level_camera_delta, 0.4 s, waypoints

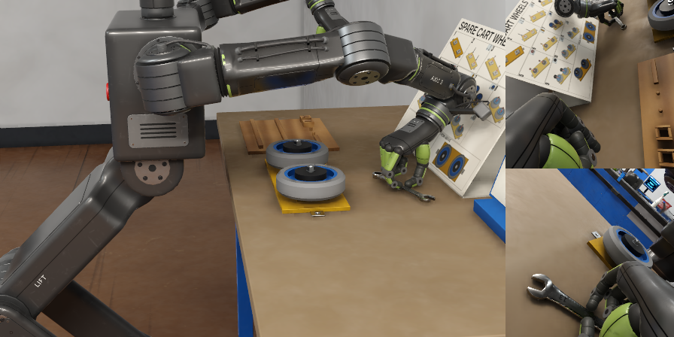R 269 517 1451, -14 98 -11, -87 -17 -47, 2, tips 18 33 107, 19 56 108, 6 44 64, -10 43 57, -21 41 52. L 185 375 1951, 0 100 0, -57 0 82, 0, tips 21 -44 80, 17 -48 124, 6 -44 75, -10 -41 66, -22 -39 60. Base. Camera 508, -1 31 95, 100 2 0

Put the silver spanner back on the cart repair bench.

R500500499500500500502t500498500i500502500m500500500r500500500l501499501 L500500500t500500500i500500500m500500500r500500500l500500500 B500500500
